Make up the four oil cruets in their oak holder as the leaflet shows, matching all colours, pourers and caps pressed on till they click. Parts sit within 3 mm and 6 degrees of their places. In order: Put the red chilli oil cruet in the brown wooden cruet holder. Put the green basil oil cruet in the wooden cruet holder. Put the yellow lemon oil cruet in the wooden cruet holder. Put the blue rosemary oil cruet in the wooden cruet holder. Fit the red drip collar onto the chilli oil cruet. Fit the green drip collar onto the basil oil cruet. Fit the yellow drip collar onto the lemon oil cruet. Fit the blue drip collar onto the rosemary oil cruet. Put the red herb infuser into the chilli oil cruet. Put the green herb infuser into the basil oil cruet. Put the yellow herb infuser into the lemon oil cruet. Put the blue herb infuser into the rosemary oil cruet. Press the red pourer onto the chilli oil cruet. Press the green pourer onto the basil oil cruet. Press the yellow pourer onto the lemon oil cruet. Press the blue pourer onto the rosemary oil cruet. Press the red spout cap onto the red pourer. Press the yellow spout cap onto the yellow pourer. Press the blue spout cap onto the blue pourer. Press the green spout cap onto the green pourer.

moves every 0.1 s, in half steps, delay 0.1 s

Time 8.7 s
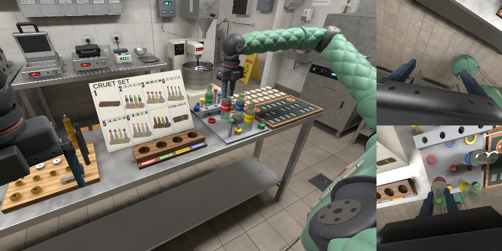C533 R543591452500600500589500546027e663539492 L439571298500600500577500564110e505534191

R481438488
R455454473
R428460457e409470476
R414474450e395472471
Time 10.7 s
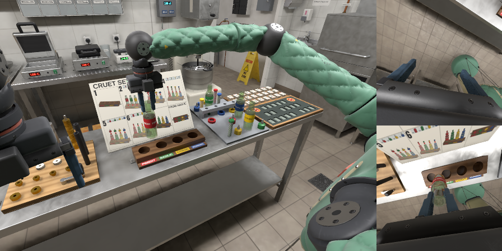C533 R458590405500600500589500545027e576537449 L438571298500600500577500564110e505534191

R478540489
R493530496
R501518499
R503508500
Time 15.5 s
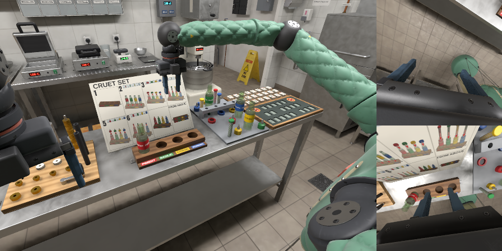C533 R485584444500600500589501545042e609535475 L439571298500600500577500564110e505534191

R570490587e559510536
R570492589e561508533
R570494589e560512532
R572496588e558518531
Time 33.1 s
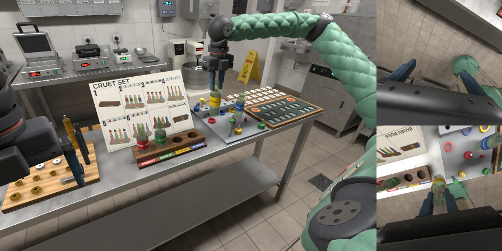C533 R520580432501600499589500545027e637528482 L439571298500600500577500564110e505534191

R399522461e386510466
R400530462e387518464
R403534465e389522463
R416540468e405526466
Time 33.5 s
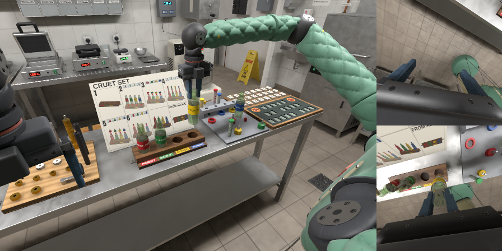C533 R499586424501600499589500545027e615530475 L438571298500600500577500564110e505534191

R426546472e412532470
R449548482e434532478
R471544490
R491534498
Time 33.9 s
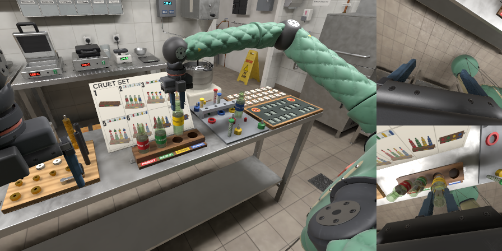C533 R486597419500600500589500545027e603535471 L439571298500600500577500564110e505534191

R501520501
hold
R504500498
hold
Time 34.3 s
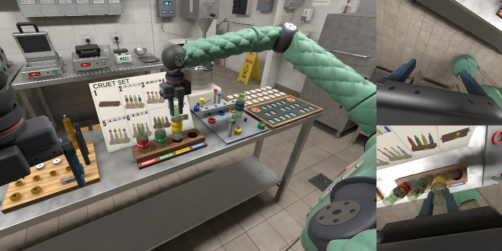C533 R486600419500600500589500545027e602536471 L439571298500600500577500564110e505534191

hold
R504506501
R504514501
R503518503
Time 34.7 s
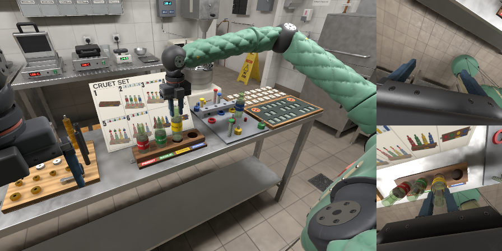C533 R486602419500600500589500545027e602537472 L439571298500600500577500564110e505534191

R501516501
R503514500
R503508500
R503502500
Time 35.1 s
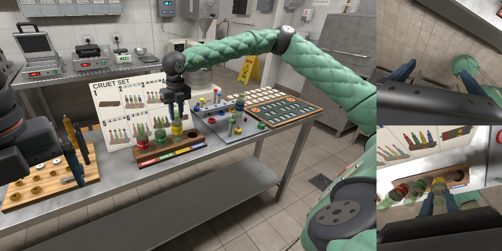C533 R486605420500600500589500545027e601539473 L439571298500600500577500564110e505534191

hold
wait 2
R503510500
R503522500
R503522500
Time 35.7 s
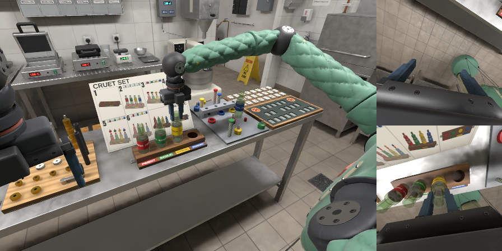C533 R486607420500600500589500545027e601541473 L439571298500600500577500564110e505534191

R503514500500498500514e486508495
Re487504494
hold
hold
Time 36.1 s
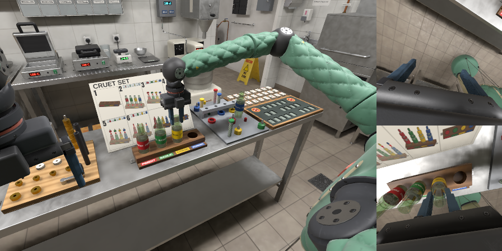C533 R486610419500600500589500546041e601541473 L439571298500600500577500564110e505534191

R503498500
hold
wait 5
R504496498
hold
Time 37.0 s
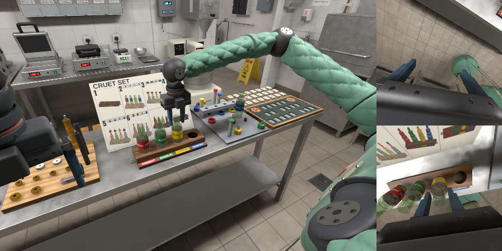C533 R486610419500600500589500546041e601541473 L439571298500600500577500564110e505534191

hold
hold
R503484500
R504468501
R504448501
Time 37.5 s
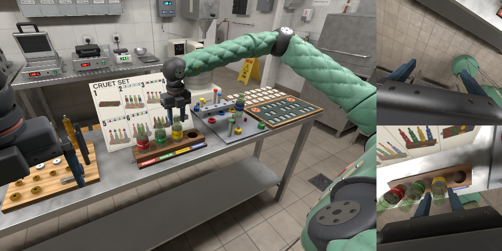C533 R486608419500600500589500546041e601540473 L439571298500600500577500564110e505534191

R510438504
R529434518
R550440537e543478514
R571450553e564480525
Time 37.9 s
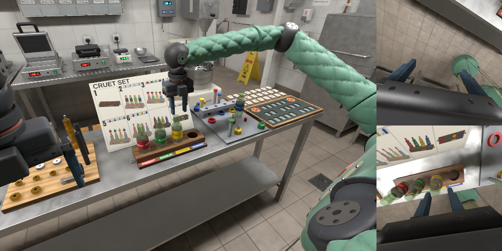C533 R491596423500600500589500546041e608535474 L439571298500600500577500564110e505534191

R584458559
R590468564
R589474563
R590478564e584502532
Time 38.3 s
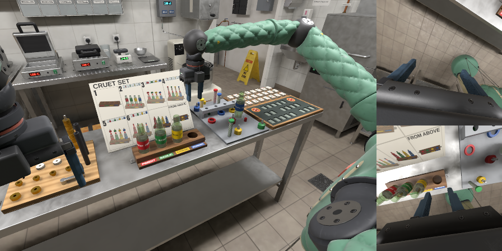C533 R509589436500600499589501546041e628533483 L439571298500600500577500564110e505534191

R591482563e585502528
R591484563e587508526
R592488566e587516526
R590492567e586518523
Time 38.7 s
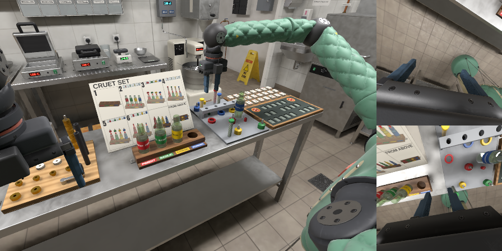C533 R528586450500600499589501546041e649534489 L439571298500600500577500564110e505534191

R592494566e585520519
R590498564e585524516
R592500565e589528515
R593506564e589530512
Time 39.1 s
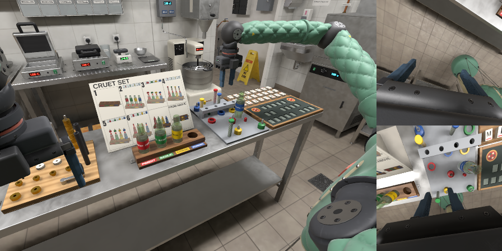C533 R546586464500600499589501546041e670539492 L439571298500600500577500564110e505534191

R591512563e586534509
R581520556e574534507
R570528551
R547534534
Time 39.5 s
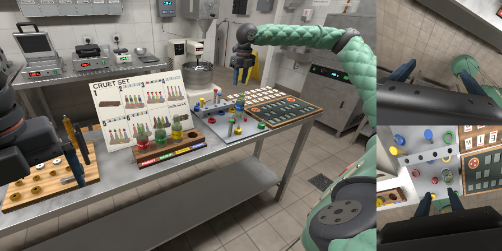C533 R563590476500600499589501546041e688546494 L439571298500600500577500564110e505534191

R531538519
R515530508
R506520502
R503508500
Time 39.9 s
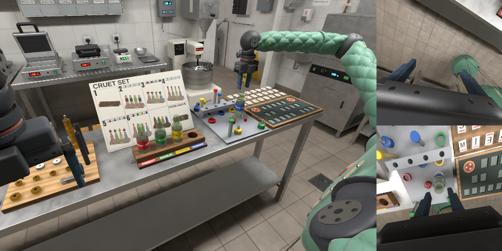C533 R567597479500600499589500546041e692550495 L439571298500600500577500564110e504535191

hold
R503498500
hold
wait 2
R504518498501500501500
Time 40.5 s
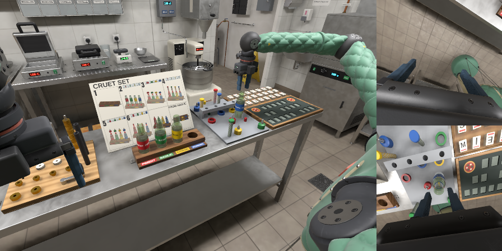C533 R567597479500600499589500546041e692550495 L439571298500600500577500564110e504534191

R503540497e493512505
R503552500e492514506
R501546501
R503532500
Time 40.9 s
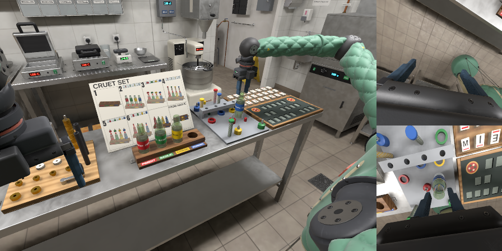C533 R567606479500600500589500546041e692553496 L439571298500600500577500564110e504534191

R504518498
hold
hold
R503498500500502500460
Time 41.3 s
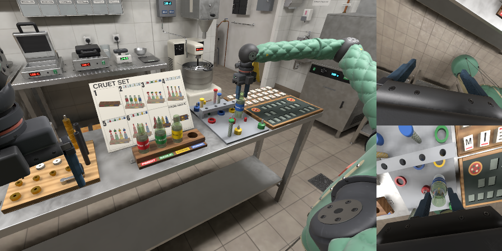C533 R567609479500600500589500546041e692554496 L439571298500600500577500564110e505534191

hold
R503498500500500500500
hold
hold
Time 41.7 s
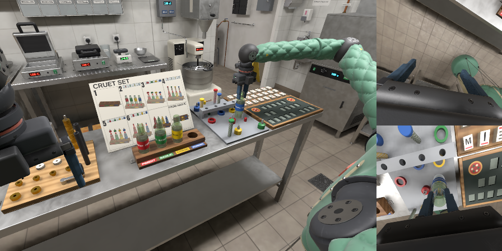C533 R567610479500600500589500546026e692554496 L439571298500600500577500564110e504534191

hold
R503484500
R501466499
R491440492
R480422480e466464494
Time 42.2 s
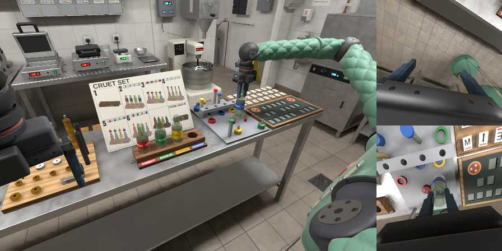C533 R567605479500600500589500546026e691552495 L439571298500600500577500564110e505534191

R458420463e443452492
R440430450e422452492
R426446439e406456491
R421460435e402462490
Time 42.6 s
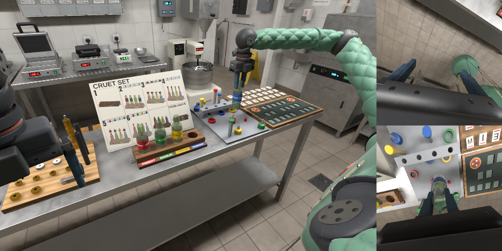C533 R556590470500600500589500546026e678542493 L439571298500600500577500564110e504534191

R418472433e397468489
R418480433e394472486
R419490431e394478484
R416494428e390482480
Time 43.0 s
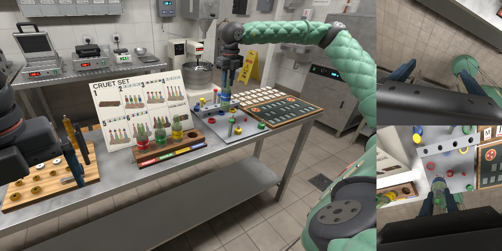C533 R538585456500600500589500546026e657535490 L439571298500600500577500564110e505534191

R417502431e392488477
R415506430e391490472
R420512434e395494471
R424518435e398500471
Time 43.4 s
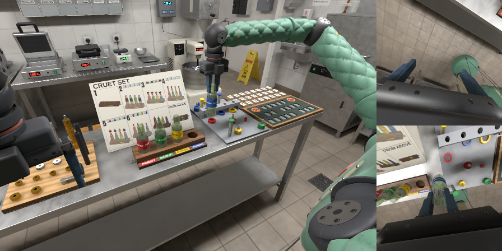C533 R520587441501600500589499546026e636532484 L438571298500600500577500564110e505534191

R430526440
R439532448
R460536464
R476536479
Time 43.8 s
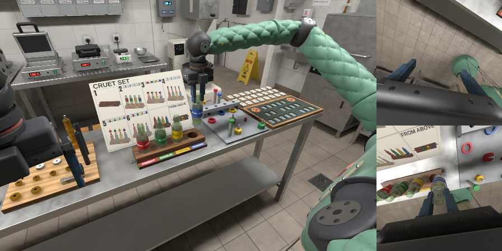C533 R505593429500600500589499546026e620534480 L439571298500600500577500564110e505534191

R494528492
R501518499e483510498
R503508500
hold
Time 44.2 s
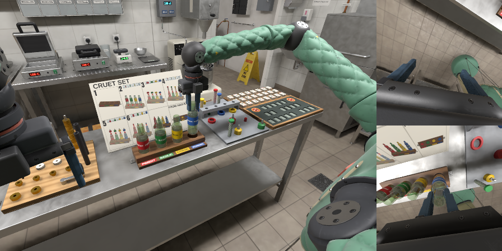C533 R503599428500600500589500546026e618535480 L439571298500600500577500564110e505534191

hold
hold
hold
hold
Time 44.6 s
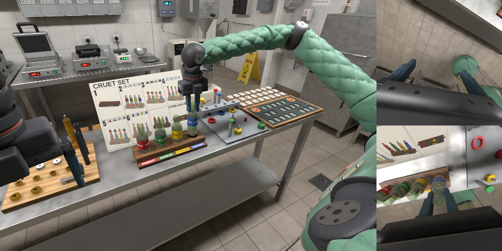C533 R503600428500600500589500546026e618536480 L439571298500600500577500564110e505534191

R504496501
R504496501
hold
hold
R503504500
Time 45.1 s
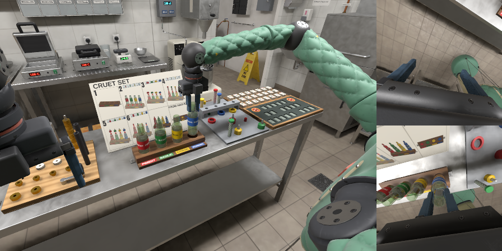C533 R503600428500600500589500546026e618536480 L439571298500600500577500564110e505534191

R504512498
R504518498
R503516500
R503514500
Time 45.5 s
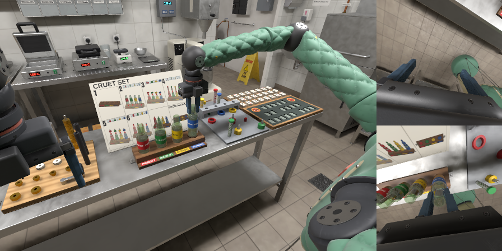C533 R503604428500600500589500546026e618537481 L439571298500600500577500564110e505534191

R504510498
hold
R503498500
hold
